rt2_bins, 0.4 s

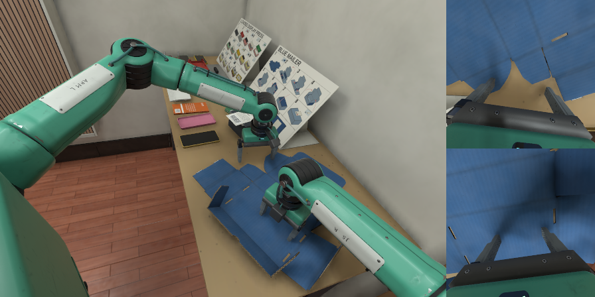R 564 -52 15, 1 0 -100, -2 -100 0, 90. L 706 149 33, 5 -5 -100, -80 59 -7, 110. Base. Camera 211 -136 573, 54 49 -68, 73 -68 8

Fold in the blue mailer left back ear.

0 128 128 128 128 128 128 47 128 118 114 128 128 128 0 128 128 128
